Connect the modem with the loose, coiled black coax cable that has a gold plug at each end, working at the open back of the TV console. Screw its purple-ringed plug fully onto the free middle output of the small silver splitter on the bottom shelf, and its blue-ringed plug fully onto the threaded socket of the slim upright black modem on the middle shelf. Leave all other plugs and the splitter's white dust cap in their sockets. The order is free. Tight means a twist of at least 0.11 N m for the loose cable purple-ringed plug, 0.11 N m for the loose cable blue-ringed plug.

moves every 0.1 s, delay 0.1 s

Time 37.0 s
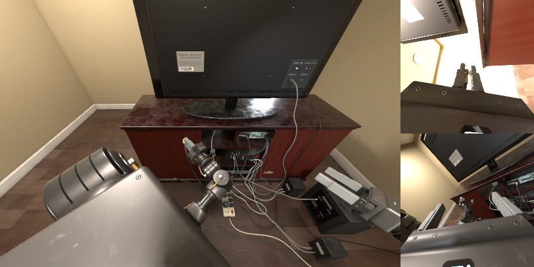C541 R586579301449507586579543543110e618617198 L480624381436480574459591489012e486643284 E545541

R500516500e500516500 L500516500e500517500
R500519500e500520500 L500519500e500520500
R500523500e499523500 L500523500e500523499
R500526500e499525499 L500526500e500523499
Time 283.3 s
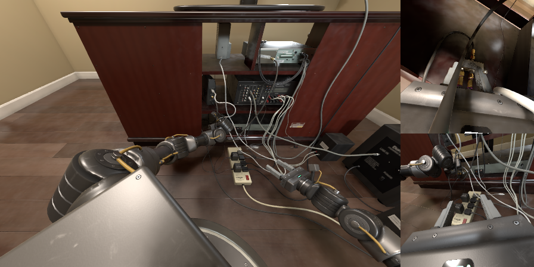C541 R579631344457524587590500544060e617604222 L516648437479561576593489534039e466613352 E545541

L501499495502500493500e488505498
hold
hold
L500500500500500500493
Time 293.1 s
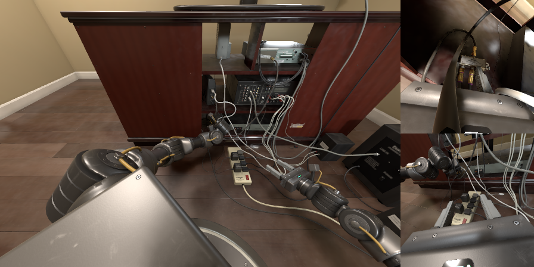C541 R579631344457524587590500544060e617603222 L516648436484560578592480534038e462615350 E545541

L500500499500500500500
hold
L500501500
L500505500
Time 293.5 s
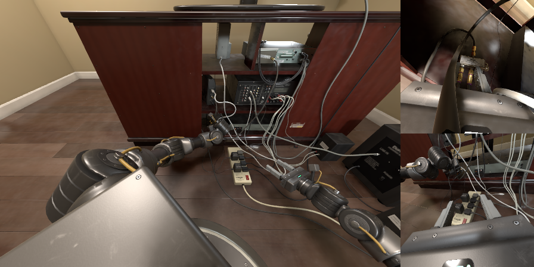C541 R579631344457524587590500544060e617604222 L516648436484560578592480534033e462615350 E545541

L500509500500500501500
L501510500498500506500
L502507501496500511500
L502506501494500515500
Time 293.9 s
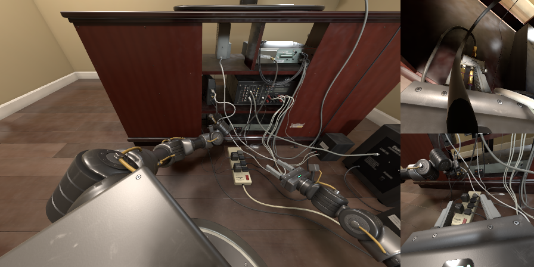C541 R579631344457524587590500544060e617604222 L516650436483560578592482534032e463616350 E545541

L502506500493500516500
L501506499495500512500
L500505499497500506504
L500502499
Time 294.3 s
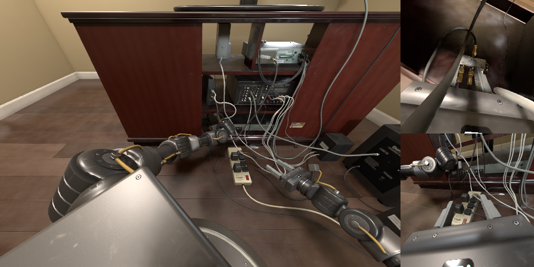C541 R579631344457524587590500544060e617604222 L517651436472561574594501535034e471611352 E545541

L499500499499500499500
L499494499501500493500
L499489499504500488500
L498489499506500485500
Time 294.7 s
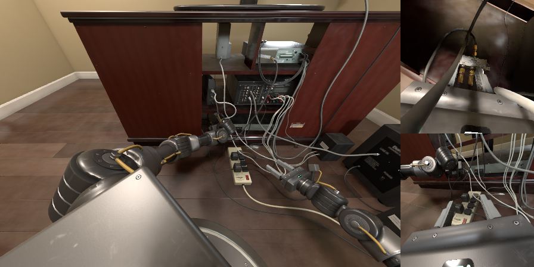C541 R579631344457524587590500544060e617604222 L517650436473562574594500535038e469612352 E545541

L497494499506500485500
hold
L499500500501500496500
hold
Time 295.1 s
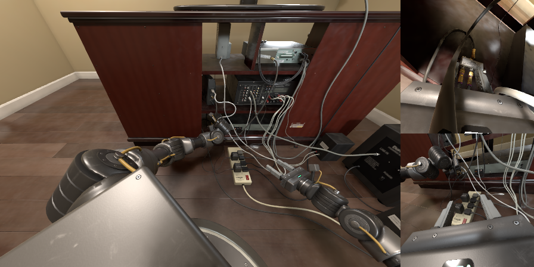C541 R579631344457524587590500544060e617603222 L516648435484560578592481534038e462615350 E545541

L500500500500500500493
hold
hold
hold
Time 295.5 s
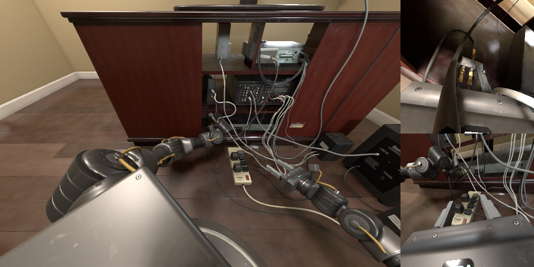C541 R579631344457524587590500544060e617604222 L516648436484560578592480534031e462615350 E545541

L500501500
L500505500
L501509500
L501509500498500505500
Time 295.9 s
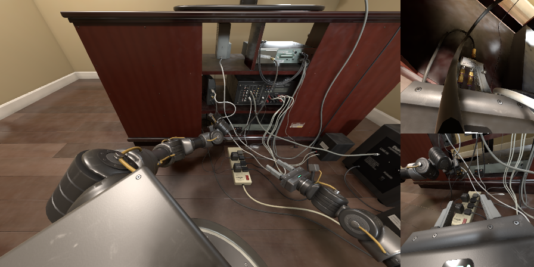C541 R579631344457524587590500544060e617604222 L516649436484560578592480534031e462616350 E545541

L502507501496500511500
L502506501494500516500
L501507501493500517500
L501507500495500512500
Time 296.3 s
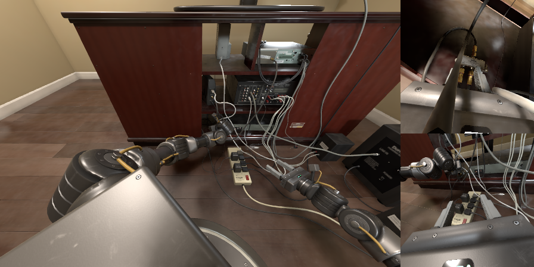C541 R579631344457524587590500544060e617604222 L517650436475561575594495535033e467613351 E545541

hold
hold
hold
hold
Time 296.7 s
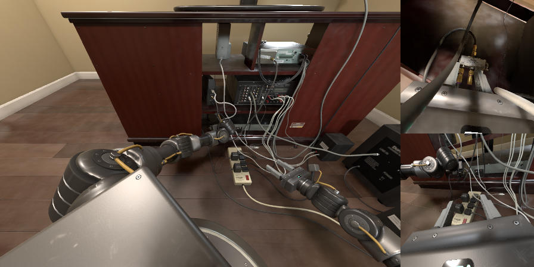C541 R579631344457524587590500544060e617604222 L517651437471561574594502535034e472611352 E545541

L499505498
L499504498498500501504
L499503498499500500500
L499500499499500499500
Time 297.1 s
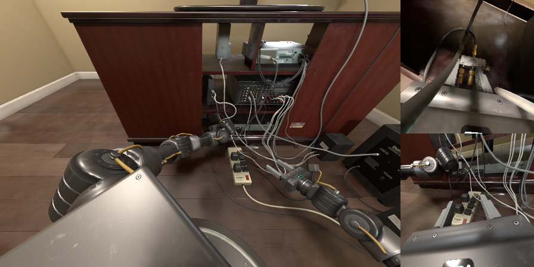C541 R579631344457524587590500544060e617604222 L517651436471561574594503535038e471611352 E545541

L499495499501500494500
L498489499503500489500
L498490498505500485500
L499494496506500485500
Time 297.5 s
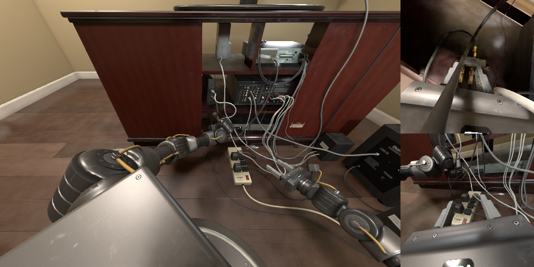C541 R579631344457524587590500544060e617603222 L516649436477562575594492535038e468613351 E545541

L500499496504500490500
hold
hold
L499500500500500500493
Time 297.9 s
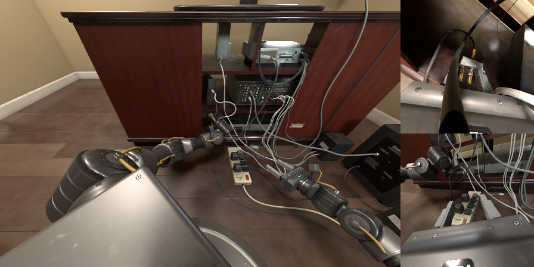C541 R579631344457524587590500544060e617603222 L516648435485560578592480534038e462616350 E545541

hold
hold
hold
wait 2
L501499500500502500500
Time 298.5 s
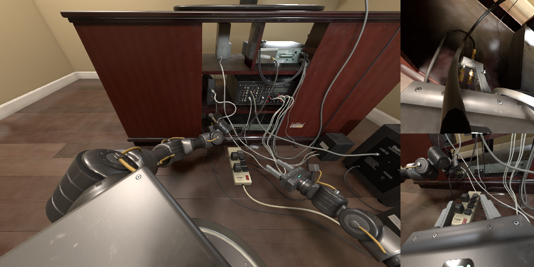C541 R579631344457524587590500544060e617604222 L516648435484560578592480534031e462616350 E545541

L501500499500503500500
L501504499500503500500
L501509499
L502510500498500506500
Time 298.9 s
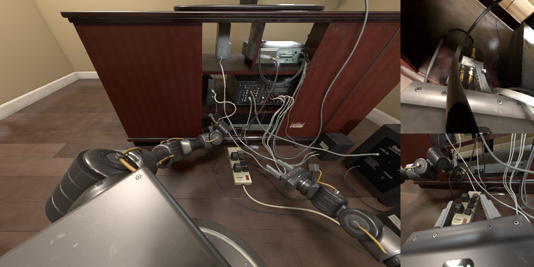C541 R579631344457524587590500544060e617604222 L516649434487560579593480531031e461617349 E545541

L502507501496500511500
L502506501495500516500
L501507501494500517500
L500507500495500512500
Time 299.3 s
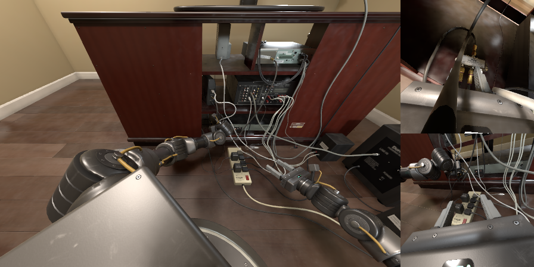C541 R579631344457524587590500544060e617604222 L518650435478561576595495531033e466615351 E545541

L499506500497500506505
L499503499499500501500
L498500499500500499500
L498495499501500494500
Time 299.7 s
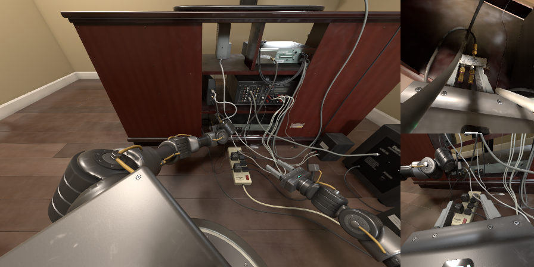C541 R579631344457524587590500544060e617604222 L518651435474561575595502531039e469612351 E545541

L498489499503500488500
L498490499505500485500
L498495499505500485500
L498499500503500490500
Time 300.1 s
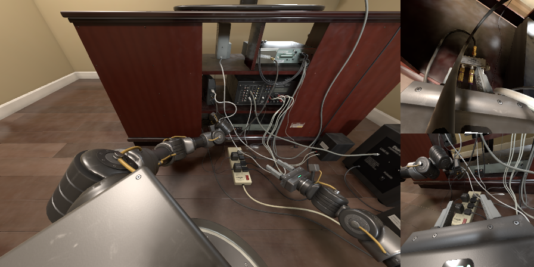C541 R579631344457524587590500544060e617604222 L517648434483561578594486531038e464615351 E545541

L499499500
hold
L500500500500500500493
hold
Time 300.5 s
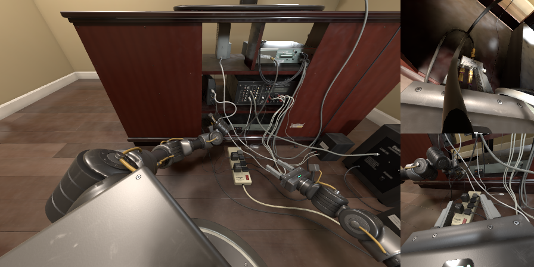C541 R579631344457524587590500544060e617604222 L517648434487560579593480531038e461617349 E545541

hold
hold
hold
L500504500e498499501
L500509500500500501500
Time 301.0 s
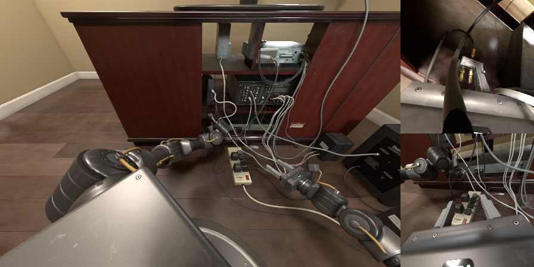C541 R579631344457524587590500544060e617604222 L516648434487560579593480531031e461617349 E545541

L501510500498500506500
L503507500496500511500
L502506501495500516500
L501507501494500517500
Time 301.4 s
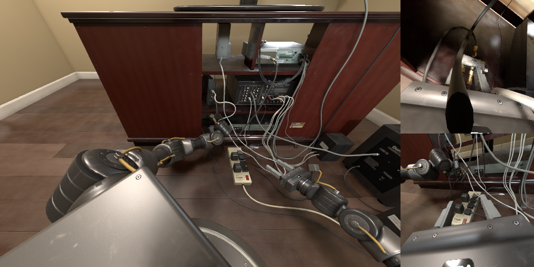C541 R579631344457524587590500544060e617604222 L517650435483561578594486531033e463615350 E545541

L500506500495500512500
L499505500497500505504
L499503500
L498500500500500499500
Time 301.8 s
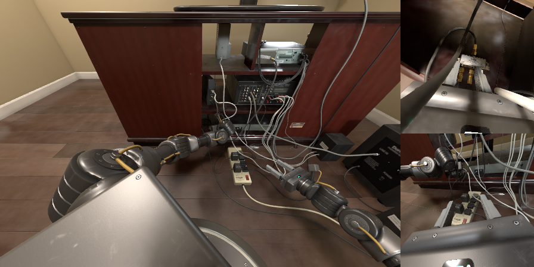C541 R579631344457524587590500544060e617604222 L518651435474561575595503531034e469612352 E545541

L498495499502500494500
L498489499503500488500
L498490499505500485500
L498494499505500485500
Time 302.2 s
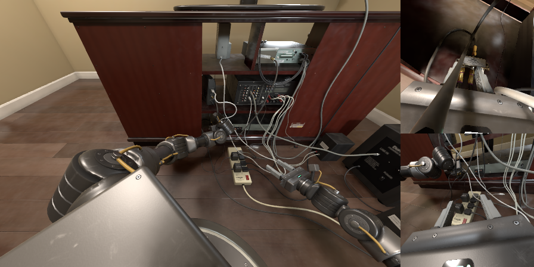C541 R579631344457524587590500544060e617604222 L517649435479561576595495531038e465613351 E545541

L498499499504500490500
hold
hold
L500499500500500500493
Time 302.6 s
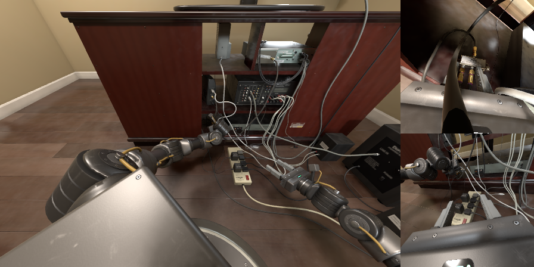C541 R579631344457524587590500544060e617604222 L516648434487560579593480530038e460617349 E545541

hold
hold
hold
L500501500
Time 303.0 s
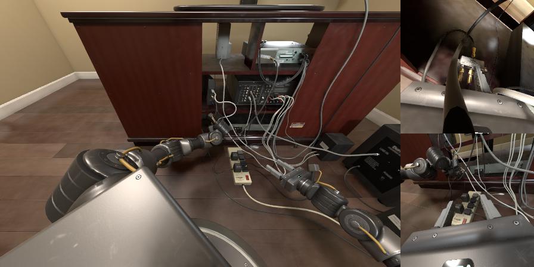C541 R579631344457524587590500544060e617604222 L516648434487560579593480530031e460616350 E545541

L500505500
L500509500499500501500
L501510500498500505500
L502507501496500511500
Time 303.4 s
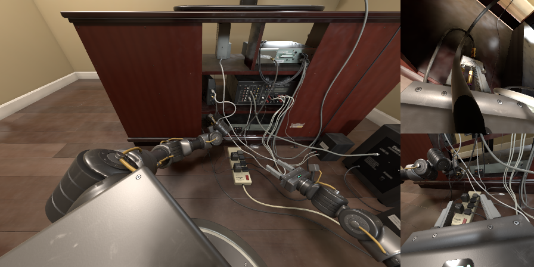C541 R579631344457524587590500544060e617604222 L516650434487560579593480531031e461617349 E545541

L502506501495500516500
L502507501494500517500
L501507500495500512500
L500506500497500505504
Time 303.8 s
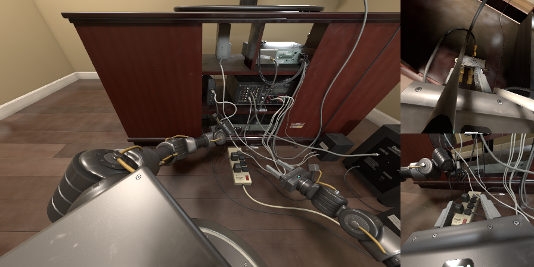C541 R587630343458524587590500543060e624603221 L526650435477561576595498531034e475612351 E545541

L499503500
L498501499499500499500
L498495499501500494500
L498490499503500489500
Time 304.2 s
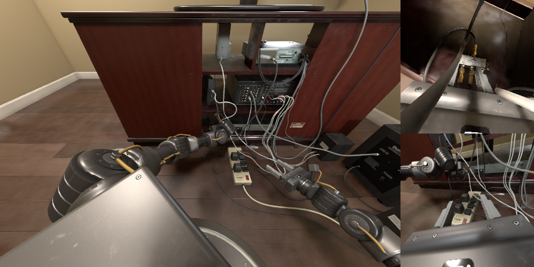C541 R579631344457524587590500544060e617604222 L517651435474561575595501531038e469612351 E545541

L498490500505500485500
L498495499505500485500
L498499499504500490500
hold
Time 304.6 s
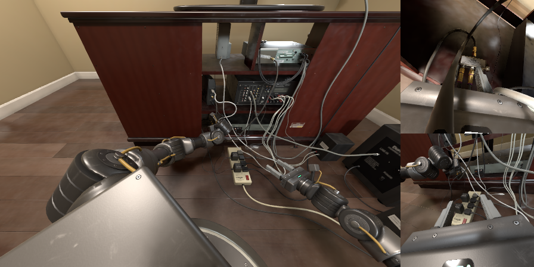C541 R579631344457524587590500544060e617604222 L517648434485561578594483531038e462616350 E545541

L500499500
L500499500500500500494
hold
L500500500
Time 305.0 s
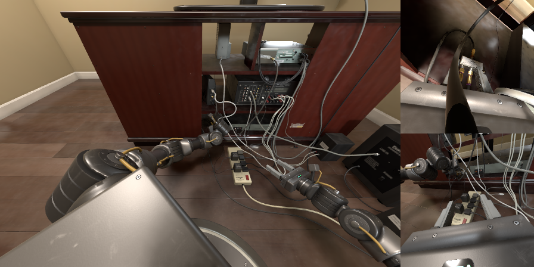C541 R579631344457524587590500544060e617604222 L516648434487560579593480531033e460617349 E545541

hold
L500501500
L500505500
L501509500499500501500
L501510500498500506500
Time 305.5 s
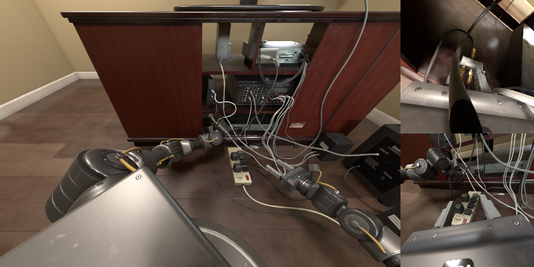C541 R579631344457524587590500544060e617604222 L516649435487560579593480531032e461617349 E545541

L502506501496500511500
L502506501495500516500
L502507500494500517500
L501506500495500512500
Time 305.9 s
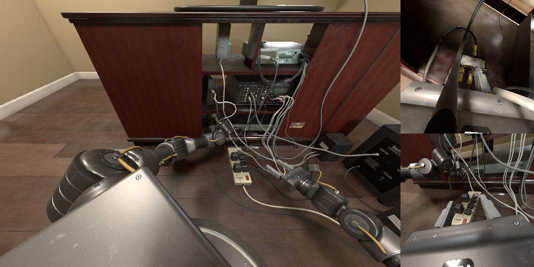C541 R587630343458524587590500543060e624603220 L526650434479561577595495531034e473614350 E545541

hold
hold
hold
hold
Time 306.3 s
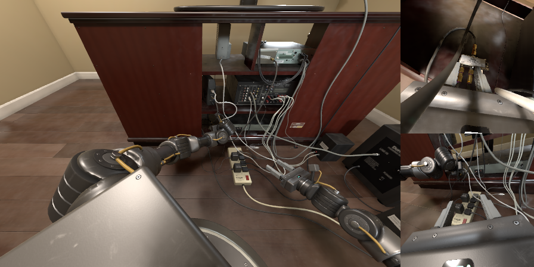C541 R579631344457524587590500544060e617604222 L518651435474561575595502531034e470612352 E545541

L499504500499500500505
L498501500500500499500
L498496499501500494500
L498491499503500488500
L498490499505500485500
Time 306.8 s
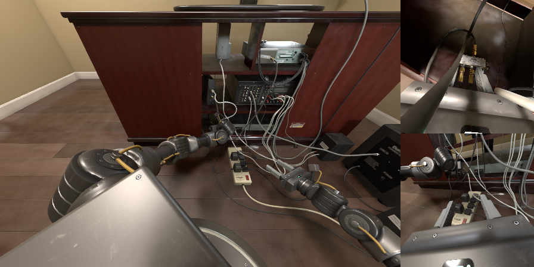C541 R579631344457524587590500544060e617604222 L517650435476561575595499531039e468613351 E545541

L497495499505500485500
L498499500504500490500
hold
L500499500
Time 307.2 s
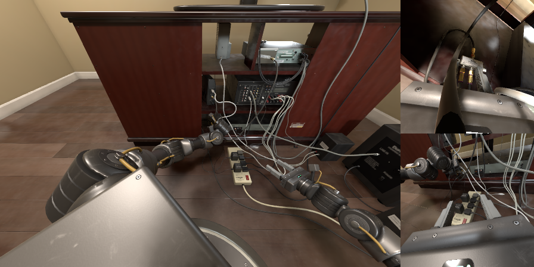C541 R579631344457524587590500544060e617604222 L516648434487560579593480531038e461617349 E545541

L500499500500500500493
hold
L500500500
hold
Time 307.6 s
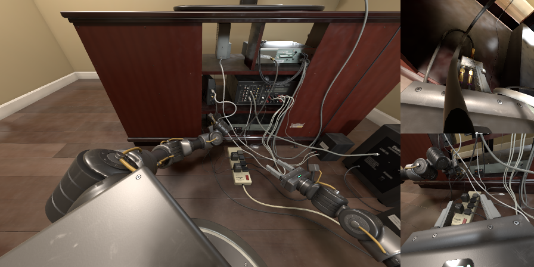C541 R579631344457524587590500544060e617604222 L516648434487560579593480530031e461617349 E545541

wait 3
L500500499
L500500498
L500504498
L501509499499500501500
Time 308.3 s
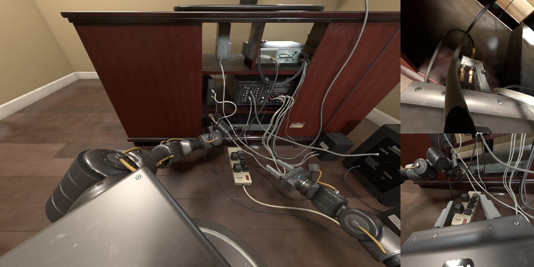C541 R579631344457524587590500544060e617604222 L516648434487560579593480530031e461617349 E545541

L502510500498500506500
L502507501496500511500
L502506501495500516500
L501507501494500517500
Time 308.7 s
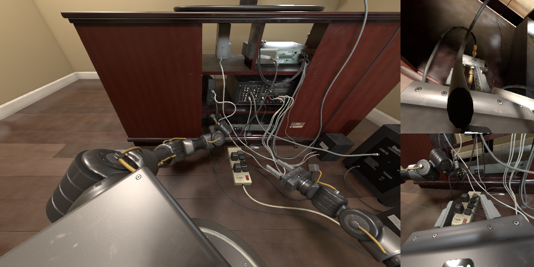C541 R579631344457524587590500544060e617604222 L517650435482561577594489531032e464616350 E545541

L501507500495500512500
hold
hold
hold
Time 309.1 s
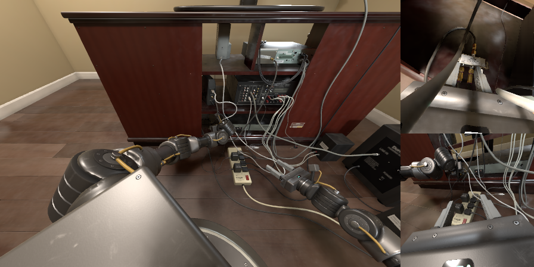C541 R579631344457524587590500544060e617604222 L518651435474561575595502531034e469613351 E545541

hold
hold
L498503499499500501505
L498501499499500499500
L498496499501500494500
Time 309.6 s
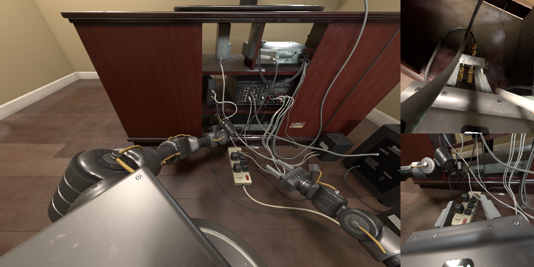C541 R579631344457524587590500544060e617604222 L518651435474561575595502531039e469613351 E545541

L498490500503500489500
L498490499505499485500
L498495498505499485500
L499499498503500490500
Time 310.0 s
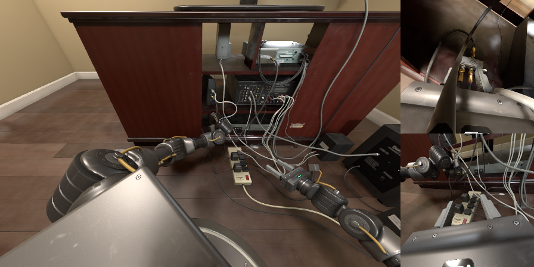C541 R579631344457524587590500544060e617604222 L517648434483561577594486531039e464615350 E545541

hold
L500499500501500499500
L499500500500500500493
L500500500500500500500
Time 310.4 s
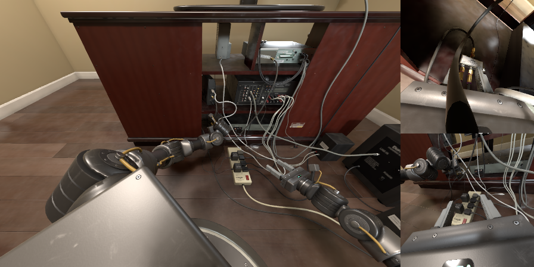C541 R579631344457524587590500544060e617604222 L517648434487560579593480531039e461617349 E545541

L500499500
hold
L500500500
L500505500e498500500
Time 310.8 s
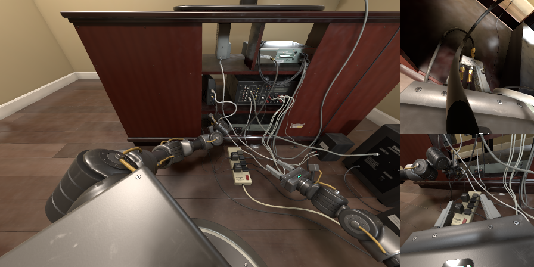C541 R579631344457524587590500544060e617604222 L517648434487560579593480531032e461617349 E545541

L500509500500500501500
L500510501498500506500
L502507501496500511500
L503506501494500515500
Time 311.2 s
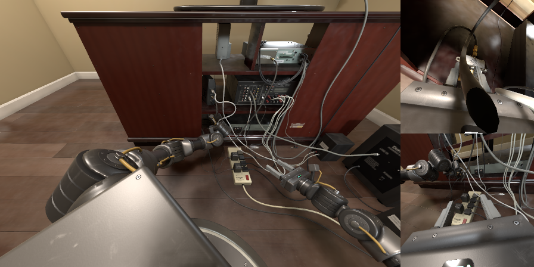C541 R579631344457524587590500544060e617604222 L517650434484560578594484531032e462617349 E545541

L502507500494500517500
L501506500495500512500
hold
hold
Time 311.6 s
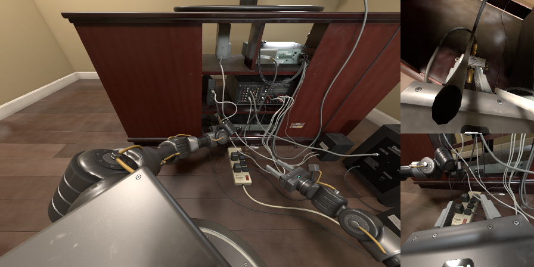C541 R587630343458524587590500543060e624603221 L526650434474561575595502531034e477611351 E545541

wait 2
L499503499499500500504
L499501499500500499500
L499495499502500494500
L498490499503500489500
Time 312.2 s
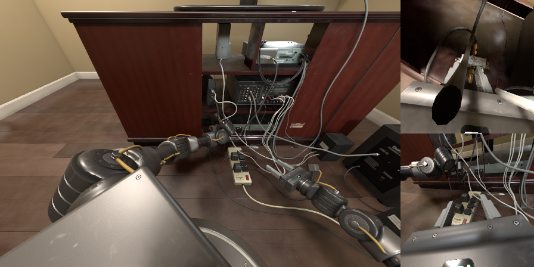C541 R579631344457524587590500544060e617604222 L518651434474561575595502532038e469612351 E545541

L498490499504500485500
L498494498505500485500
L498498499504500490500
hold
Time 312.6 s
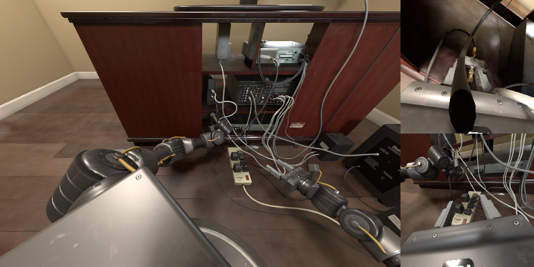C541 R579631344457524587590500544060e617604222 L517648434485561578594484531038e462616350 E545541

hold
L500500499500500500494
hold
hold
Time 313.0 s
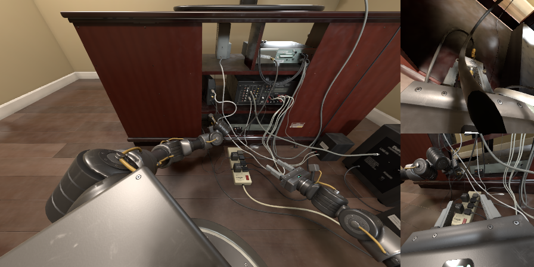C541 R579631344457524587590500544060e617604222 L517648434487560579593480531038e461617349 E545541

hold
L500500500
L501504500
L501509500
L501509500498500503500
